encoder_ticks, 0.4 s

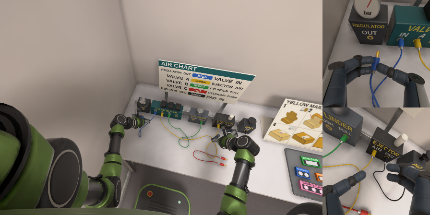R joints 15 -7 98 34 -80 28, 535 -259 116, 70 -6 -71, 36 -83 42, 40, tips 0 -29 129, 12 28 131, -12 28 130. L joints 18 -5 84 54 -68 38, 546 257 66, 65 1 -76, -2 -100 -3, 5, tips 0 8 126, 12 -13 133, -12 -15 130. Torso joints 822. Base. Camera 100 17 964, 52 13 -84, 24 -97 0
2215,1964,3165,2437,1133,2364,40,0,-29,129,12,28,131,-12,28,130,2253,1994,3007,2666,1274,2485,5,0,8,126,12,-13,133,-12,-15,130,822,0,0,2048

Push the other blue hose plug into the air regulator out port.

2215,1963,3166,2437,1133,2364,40,0,-30,129,12,28,131,-12,29,130,2259,2056,2864,2762,1381,2424,0,0,-9,112,12,6,119,-12,1,120,822,0,0,2048
